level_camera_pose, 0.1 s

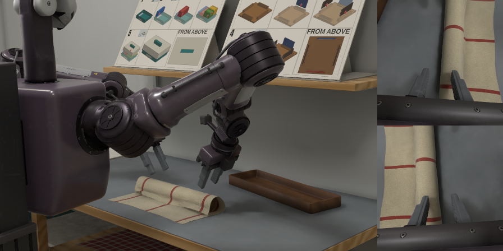R 37 446 1626, -30 85 43, 74 -8 67, 38. L -105 446 1782, 40 85 -35, -74 7 -67, 38. Base. Camera 521, -1 18 98, 100 4 0
R509612657470585543574492567038 L474611695540585465426507433038 B500500500

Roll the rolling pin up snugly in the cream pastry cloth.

R512613660466585540574499567038 L477613697536585461426501433038
